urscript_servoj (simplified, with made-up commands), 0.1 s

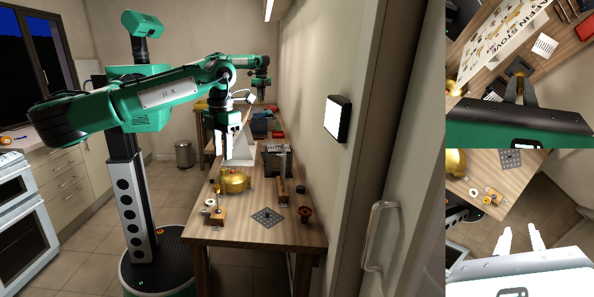R joints 129 93 -117 112 92 -102 -18, 425 -550 325, 0 -1 -100, 61 -79 1, 34. L joints 107 38 -103 89 -77 89 -12, 647 218 342, 0 0 -100, 87 49 0, 13. Torso joints 767. Base. Camera 439 -1141 566, -2 93 -36, 100 0 -5
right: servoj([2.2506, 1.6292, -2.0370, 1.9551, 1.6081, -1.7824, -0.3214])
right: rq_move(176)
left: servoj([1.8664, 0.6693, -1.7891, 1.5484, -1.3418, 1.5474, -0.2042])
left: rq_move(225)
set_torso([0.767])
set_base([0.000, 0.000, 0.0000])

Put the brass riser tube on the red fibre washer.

right: servoj([2.2522, 1.6327, -2.0351, 1.9581, 1.6078, -1.7850, -0.3215])
left: servoj([1.8687, 0.6715, -1.7887, 1.5539, -1.3423, 1.5475, -0.2009])
left: rq_move(255)
set_base([-0.004, -0.058, -0.1038])
